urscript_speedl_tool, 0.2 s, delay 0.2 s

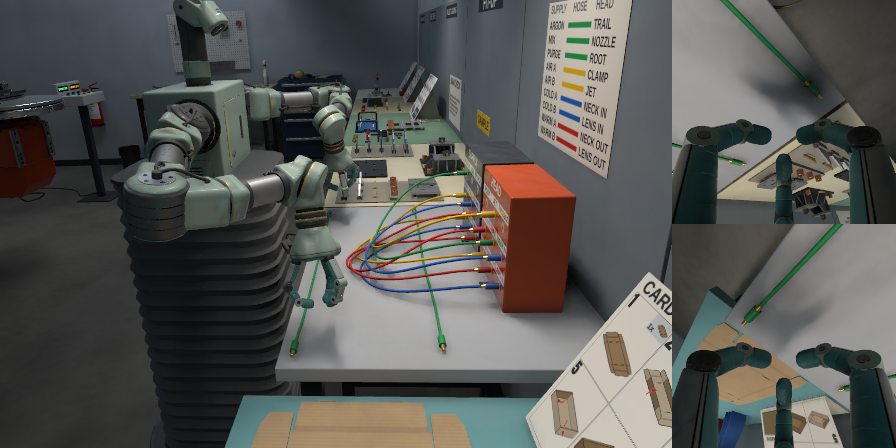R -47 474 839, 9 95 -31, 98 -3 20, 31, tips 0 -23 133, 20 11 133, -20 12 133. L 2 457 1524, 13 95 30, -93 2 36, 30, tips 0 23 132, 20 -12 133, -20 -12 132. Camera 553, -2 35 94, 100 5 0

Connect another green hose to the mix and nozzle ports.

speedl(in_tool([-0.011, -0.040, 0.012, 0.08, 0.01, 0.15]), a=5) # right
rq_move(200) # right
set_thumb([0.000, 0.000, 0.000]) # right
set_index([0.000, 0.000, 0.000]) # right
set_middle([0.000, 0.000, 0.000]) # right
speedl(in_tool([-0.010, 0.044, 0.031, -0.05, -0.01, -0.17]), a=5) # left
rq_move(201) # left
set_thumb([0.000, 0.000, 0.000]) # left
set_index([0.000, 0.000, 0.000]) # left
set_middle([0.000, 0.000, 0.000]) # left
